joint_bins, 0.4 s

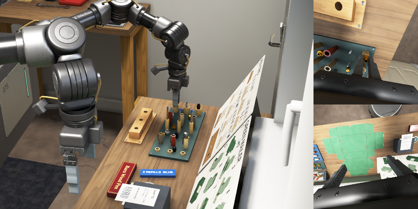R joints -20 146 30 92 -84 51 121, 458 -425 383, 0 0 -100, 0 100 0, 110. L joints 109 46 -128 80 -68 17 116, 563 463 53, 0 -1 -100, 12 99 -1, 14. Torso joints 672. Base. Camera 726 -1231 1022, -12 86 -50, 99 14 1

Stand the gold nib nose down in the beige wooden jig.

128 128 128 128 128 128 128 255 132 128 129 129 125 130 128 0 128 128 128 128
